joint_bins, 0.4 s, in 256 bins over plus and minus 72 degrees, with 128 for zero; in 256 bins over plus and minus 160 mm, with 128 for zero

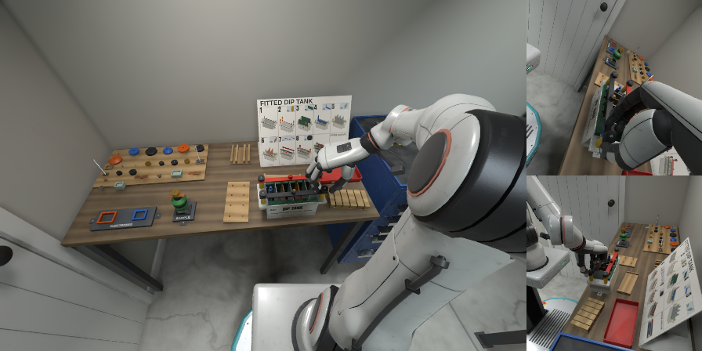R joints 26 6 115 11 91 -149, 462 -54 152, -1 4 -100, 16 99 3, 32, tips 24 39 177, 34 92 178, 8 93 178, -14 57 93, -30 56 85. Torso joints 496. Base. Camera 19 156 710, 66 0 -75, 1 -100 0

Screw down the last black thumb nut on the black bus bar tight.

128 128 128 127 127 128 57 127 128 128 128 128 128 128 128 128 128 128 128 128 128 128 128 128 128 128
